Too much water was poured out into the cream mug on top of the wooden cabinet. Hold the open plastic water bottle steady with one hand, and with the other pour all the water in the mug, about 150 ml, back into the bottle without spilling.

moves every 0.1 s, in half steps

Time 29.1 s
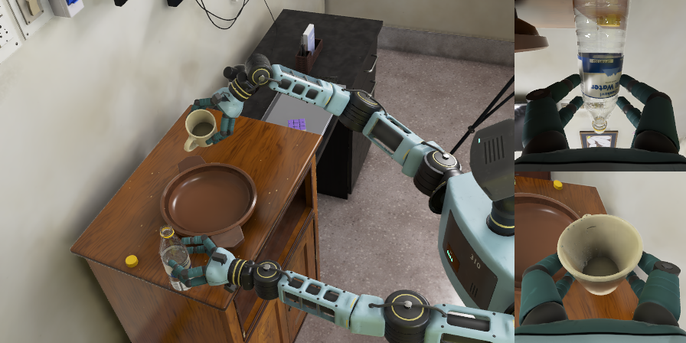C545 R442749540426563478443457570068t519458631i519543631m481542631r481458631e550753548 L430769448407503538462500407049t519532631i519467631m481467631r481533631e551764395

R583540600466502494500
R587542594468502495500
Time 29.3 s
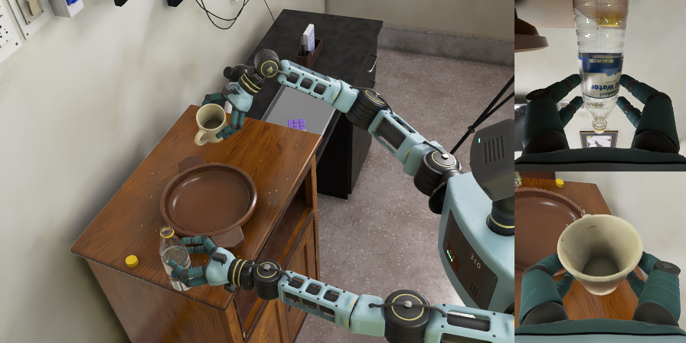C545 R449752548426562473443465574068t519458631i519543631m481542631r481458631e556756552 L430769448407503538462500407049t519532631i519467631m481467631r481533631e551764395

R590546591468502495500
R592548585468502495500
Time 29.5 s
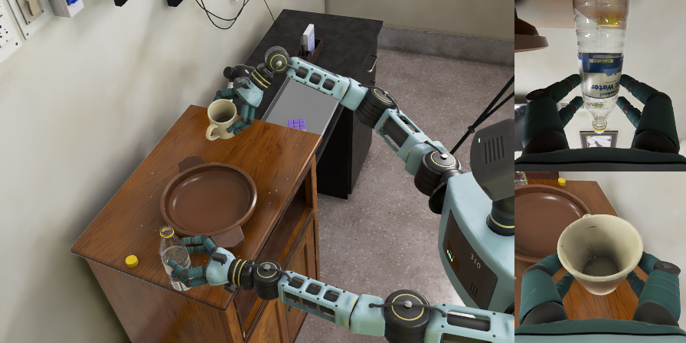C545 R456756556427560467443472577068t519458631i519543631m481542631r481458631e562758556 L430769447407503538462500407049t519532631i519467631m481467631r481532631e551764395

R595554580468502495500
R594558576468502495500
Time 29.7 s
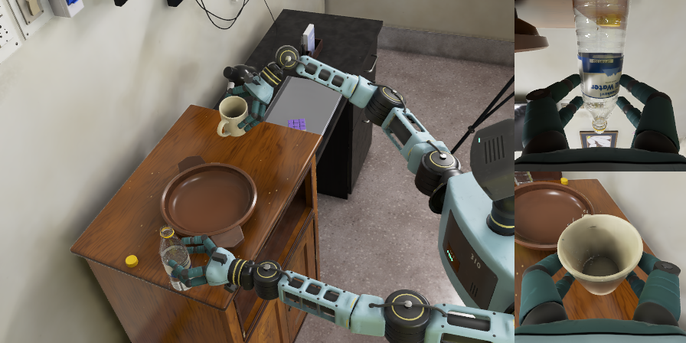C545 R463761563428558462443480580068t519458631i519543631m481542631r481458631e569759558 L430769447407503538462500407049t519532631i519467631m481467631r481532631e551764395

R594566569468502495500
R592572564470502495500
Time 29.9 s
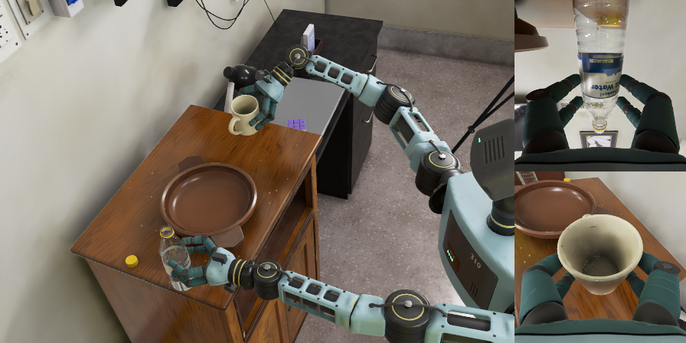C545 R470766569428555458443489582068t519458631i519543631m481542631r481458631e576760560 L430769447407503538462500407049t519532631i519467631m481467631r481532631e551764395

R582578553474500496500e556518508
R569580541480500498500e543520504 Le503502505
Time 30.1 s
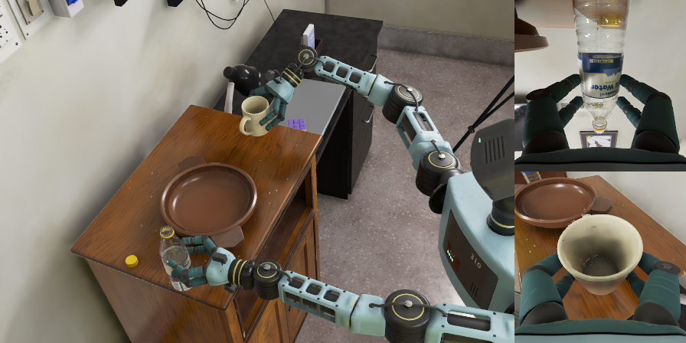C545 R477772574428552454444496582068t519458631i519543631m481542631r481458631e581761561 L430769447407503538462500407049t519532631i519467631m481467631r481532631e551764395

R548570527488500499500
R531558515
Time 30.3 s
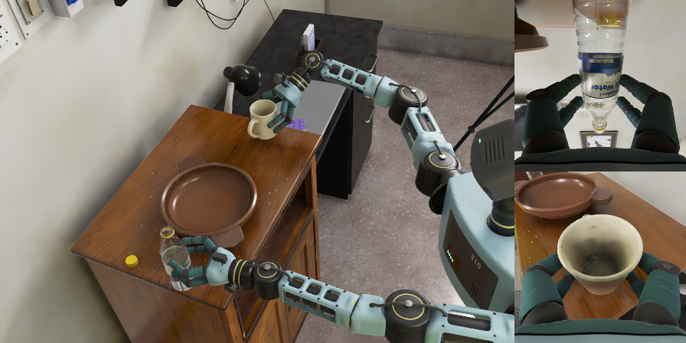C545 R482779577428550451444500583068t519458631i519543631m481542631r481458631e585763561 L430769447407503538462500407049t519532631i519467631m481467631r481532631e551764395

R517542505
R510528501
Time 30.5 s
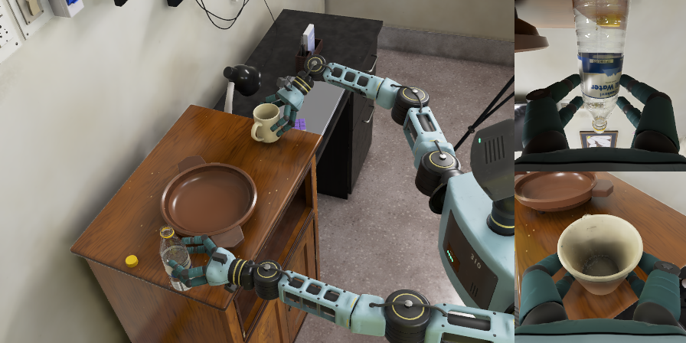C545 R483783578428550451444501583068t519458631i519543631m481542631r481458631e586764561 L430769447407503538462500407049t519532631i519467631m481467631r481532631e551764395

R507514498
hold
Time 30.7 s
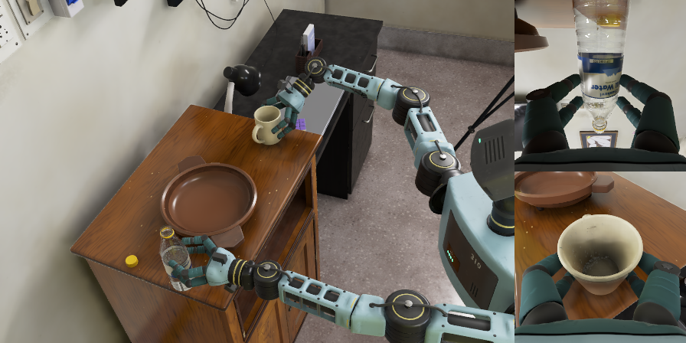C545 R484785578429550451444501583068t519458631i519543631m481542631r481458631e586764561 L430769447407503538462500407049t519532631i519467631m481467631r481532631e551764395

hold
hold
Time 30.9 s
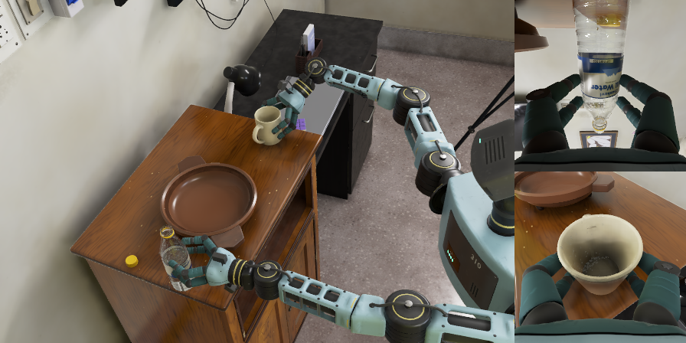C545 R484785578429550451443500583068t519458631i519543631m481542631r481458631e586764561 L430769447407503538462500407049t519532631i519467631m481467631r481532631e551764395

hold
hold
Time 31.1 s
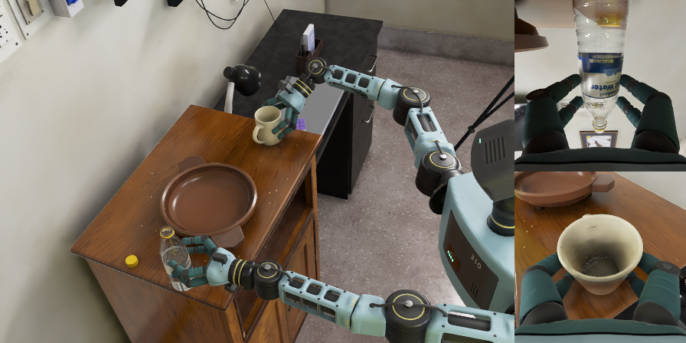C545 R484785578429550451443500583068t519458631i519543631m481542631r481458631e586764561 L430769447407503538462500407049t519532631i519467631m481467631r481532631e551764396

R502496499
hold
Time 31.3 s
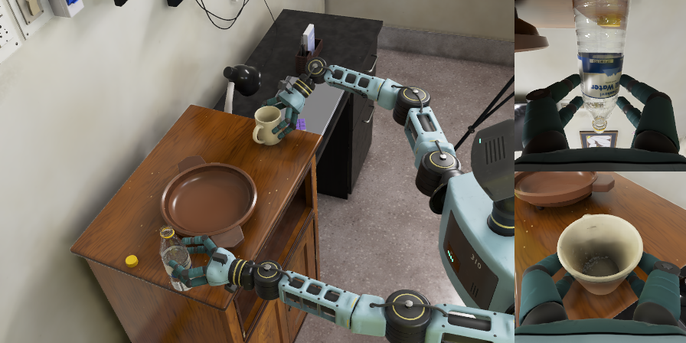C545 R484785578429550451443500582068t519458631i519543631m481542631r481458631e586764561 L430769447407503538462500407049t519532631i519467631m481467631r481532631e551764396

hold
hold
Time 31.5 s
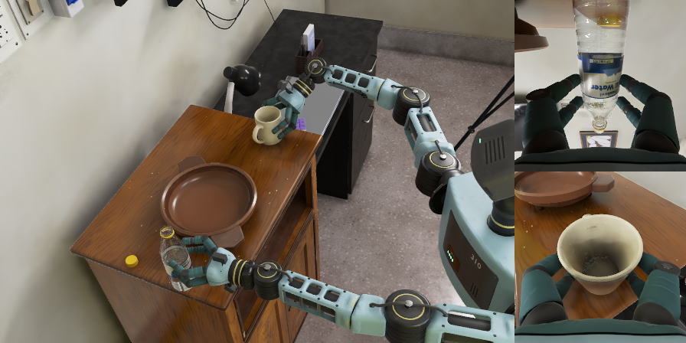C545 R484785578429550451443501582068t519458631i519543631m481542631r481458631e586764561 L430769447407503538462500407049t519532631i519467631m481467631r481532631e551764396

R503498497t500518498i500473496m500473496r500526496
Rt500506500i500491500m500491500r500509500 Lt500500501i500502500m500502500r500498500
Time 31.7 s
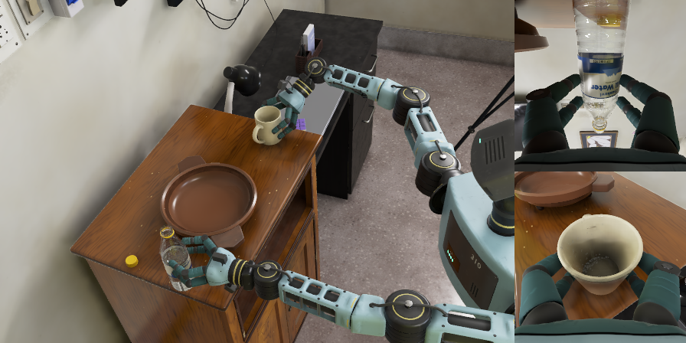C545 R484785578429550451443501582069t519458631i519543631m481542631r481458631e586764561 L430769447407503538462500407049t519532631i519467631m481467631r481532631e551764395

Rt500499500i500501500m500501500r500499500 Lt500508501i500493501m500494501r500507501
Rt500497500i500503500m500503500r500497500 Lt500513500i500487500m500488500r500513500
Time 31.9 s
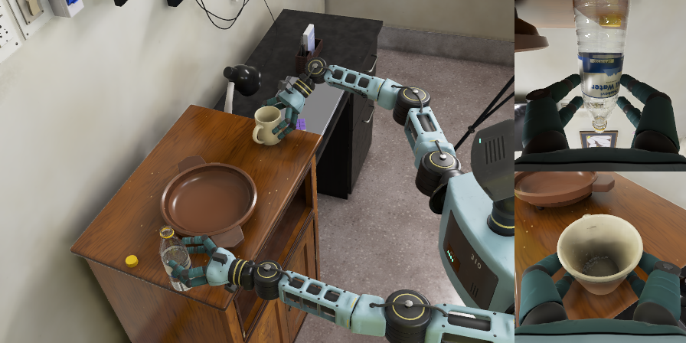C545 R484785578429550451443500582071t519457631i519544631m481544631r481457631e586764561 L430769447407503538462500407052t519535632i519466631m481466631r481534631e551764395

Rt500495500i500504500m500505500r500495500 Lt500512499i500487500m500488500r500513500
R502498499t500488500i500511500m500512500r500488500
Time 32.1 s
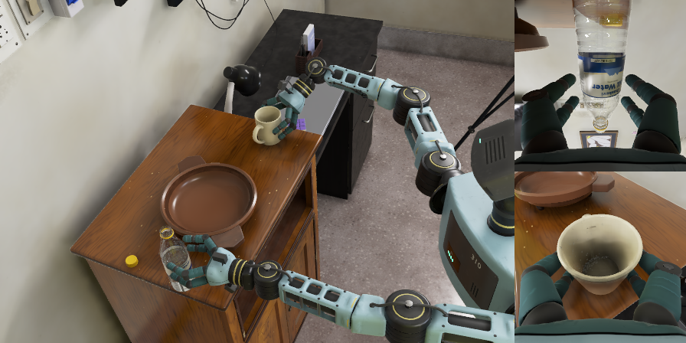C545 R484785578429550451444501583076t519454631i519546631m481546631r481455631e586764561 L430769447407503538462500407070t519544631i519457631m481458631r481543631e551764396

Rt500490500i500509500m500509500r500490500 Lt500503500i500496500r500504500
Rt500495500i500506500r500494500
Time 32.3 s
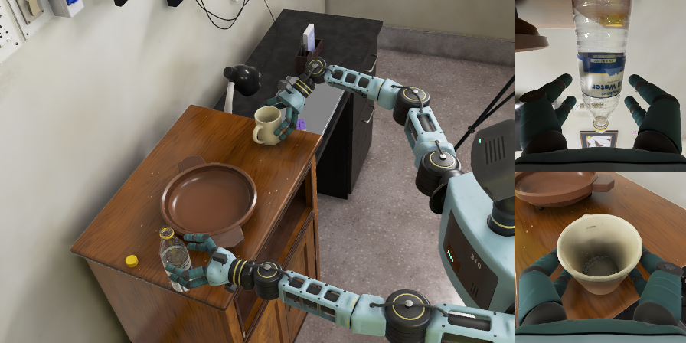C545 R484785578429550451443501583090t519446631i519553631m481553631r481447631e586764561 L430769447407503538462500407076t519546631i519454631m481454631r481546631e551764396

R504496499i500501500
R510494503 L512498493
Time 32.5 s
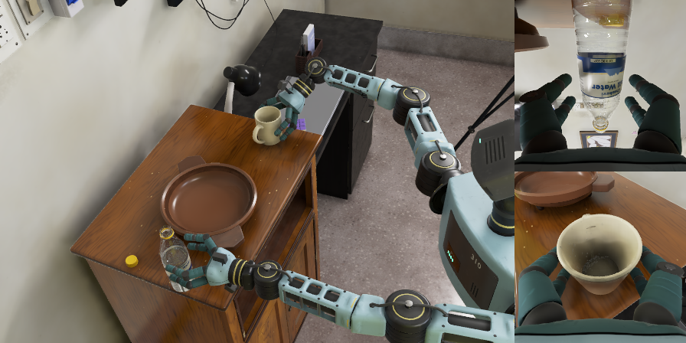C545 R484785578429550451443501582093t519445631i519554631m481554631r481446631e586764561 L430769447407503538462500407077t519547631i519453631m481454631r481546631e551764395

R518488509 L524496490
R530476517 L541494483
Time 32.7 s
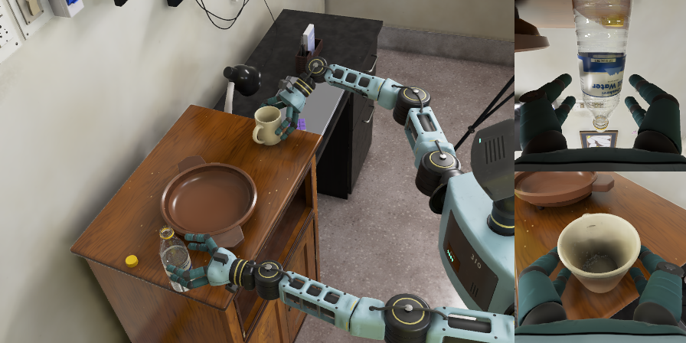C545 R485785579429550451443501582092t519445631i519554631m481554631r481446631e587764561 L431769447407503537463500407077t519547631i519453631m481454631r481546631e550764391

R543464525 L555490477
R553450532 L569484470
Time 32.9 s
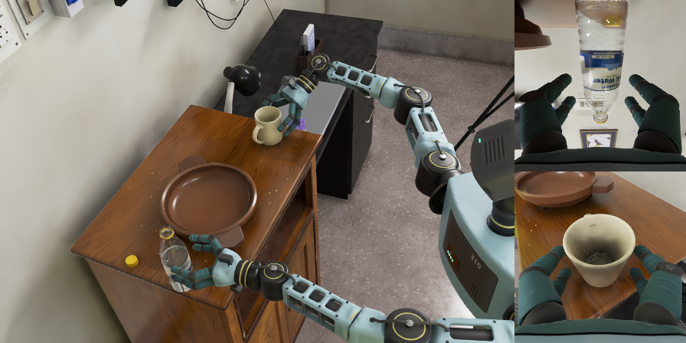C545 R487782580429550451444501583092t519445631i519554631m481554631r481446631e588764561 L434768446407503537463500407077t519547631i519453631m481454631r481546631e549762382

R560438536 L579476467
R562428537 L583466466
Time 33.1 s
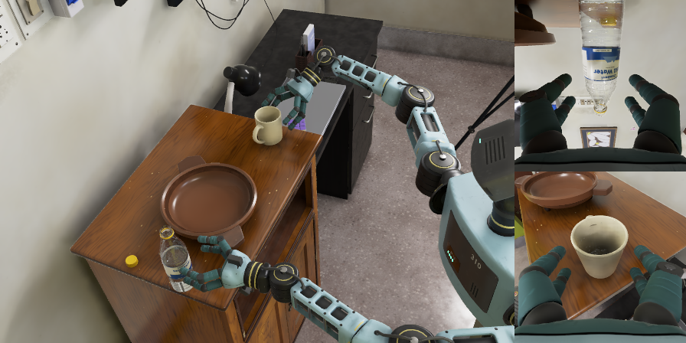C545 R492778584429550451443501582092t519445631i519554631m481554631r481446631e589763561 L440767443407503537463500407077t519547631i519453631m481454631r481546631e550760372

R560424536 L581460465
R550430529 L567460472
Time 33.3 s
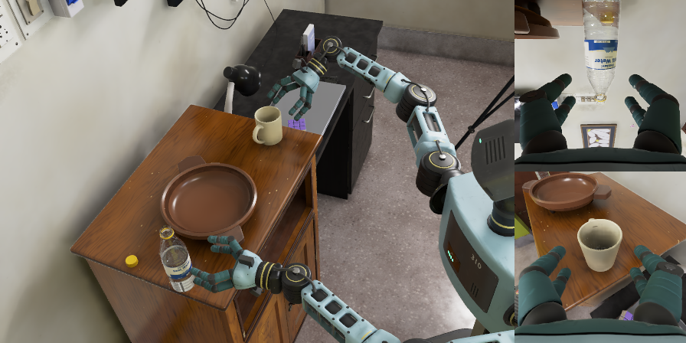C545 R497771587429550451444500583092t519445631i519554631m481554631r481446631e589762561 L447764440407503537463500407077t519547631i519453631m481454631r481546631e551758364

R537442521 L550464477
R521464513 L531476486e509476476
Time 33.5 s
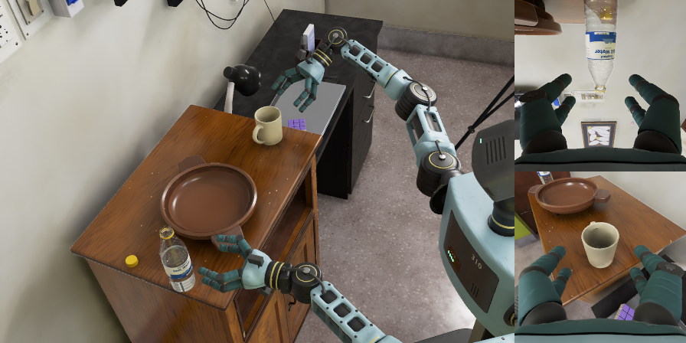C545 R500766589429550451444500583092t519445631i519554631m481554631r481446631e589761561 L452761438407503537463500407077t519547631i519453631m481454631r481546631e552756359

hold
L507494498
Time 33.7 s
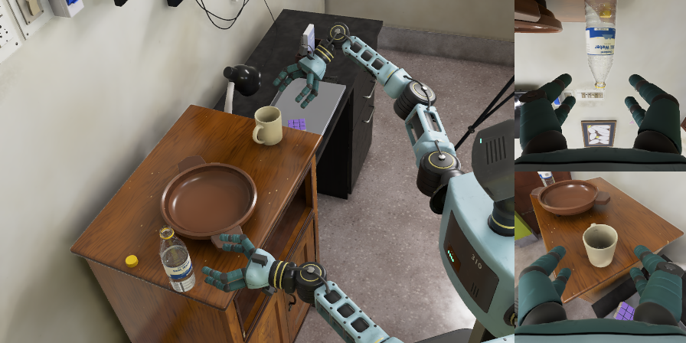C545 R501764590429550451443501582092t519445631i519554631m481554631r481446631e588760561 L453759438407503537463500407077t519547631i519453631m481454631r481546631e553754358

hold
hold
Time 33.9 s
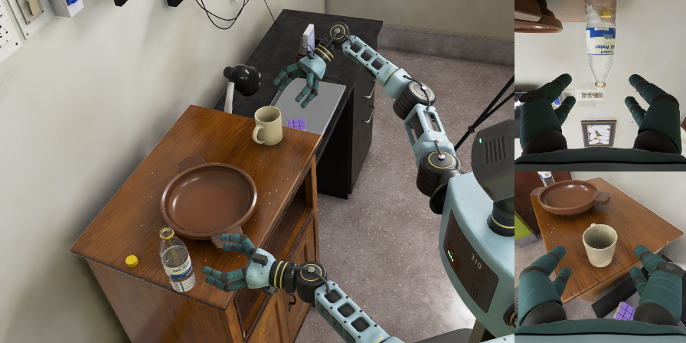C545 R501764590429550451443501582092t519445631i519554631m481554631r481446631e588760561 L453759438407503537463500407077t519547631i519453631m481454631r481546631e553754358

hold
hold
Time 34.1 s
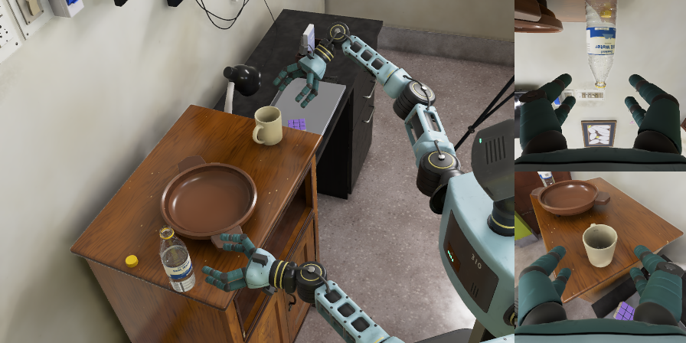C545 R501764590429550451443501582092t519445631i519554631m481554631r481446631e588760561 L453759438407503538462500407077t519547631i519453631m481454631r481546631e553753358

hold
hold
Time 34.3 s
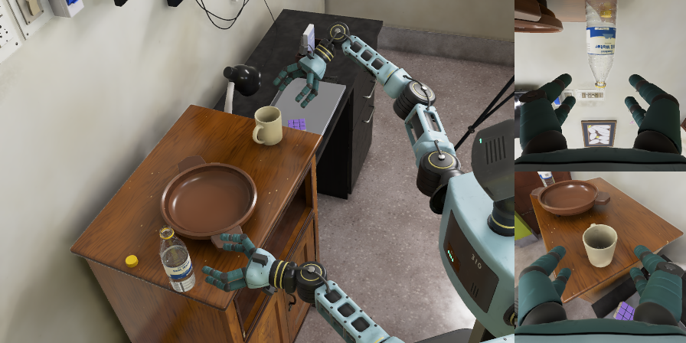C545 R501764590429550451443501582092t519445631i519554631m481554631r481446631e588760561 L453759438407503538462500407077t519547631i519453631m481454631r481546631e553753358

hold
hold
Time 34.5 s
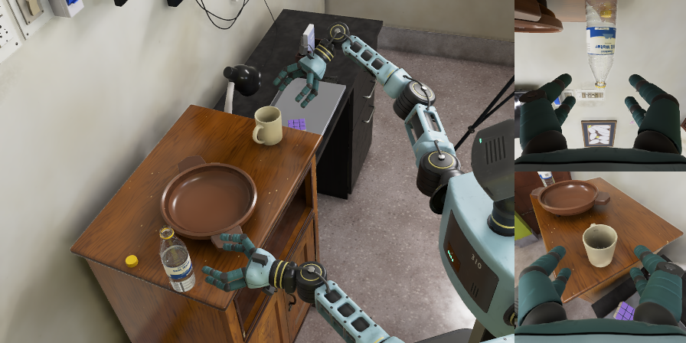C545 R501764590429550451443501582092t519445631i519554631m481554631r481446631e588760561 L453759438407503538462500407077t519547631i519453631m481454631r481546631e553753358

hold
hold
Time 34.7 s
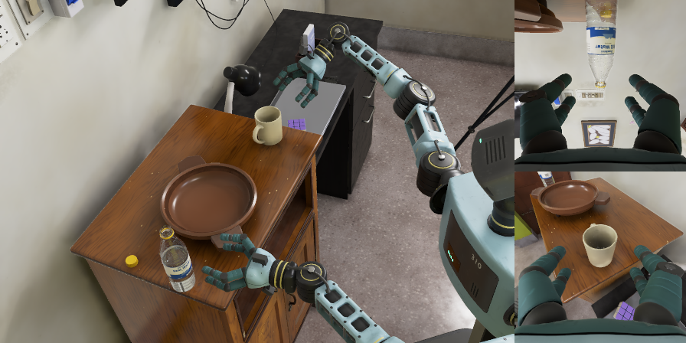C545 R501764590429550451443501582092t519445631i519554631m481554631r481446631e588760561 L453759438407503538462500407077t519547631i519453631m481454631r481546631e553753358

hold
hold
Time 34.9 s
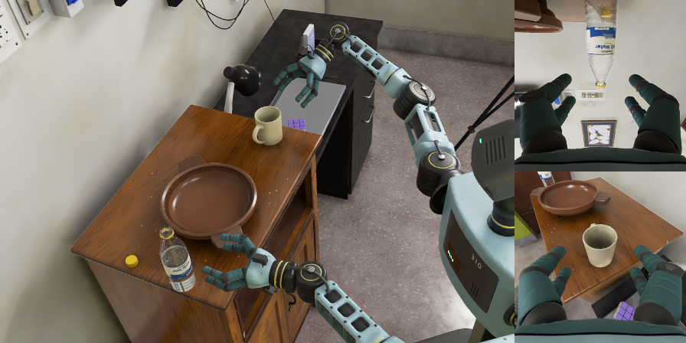C545 R501764590429550451443501582092t519445631i519554631m481554631r481446631e588760561 L453759438407503538462500407077t519547631i519453631m481454631r481546631e553753358

hold
hold
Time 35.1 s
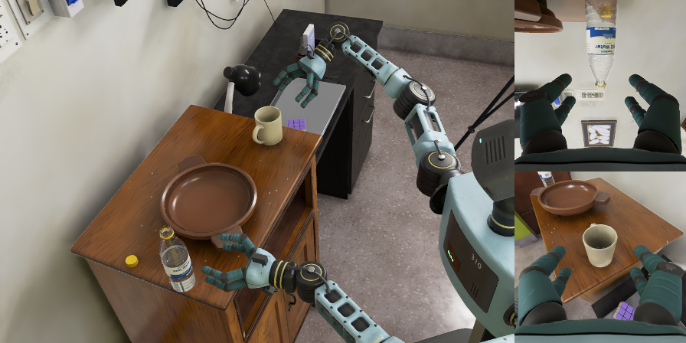C545 R501764590429550451443501582092t519445631i519554631m481554631r481446631e588760561 L453759438407503538462500407077t519547631i519453631m481454631r481546631e553753358

done
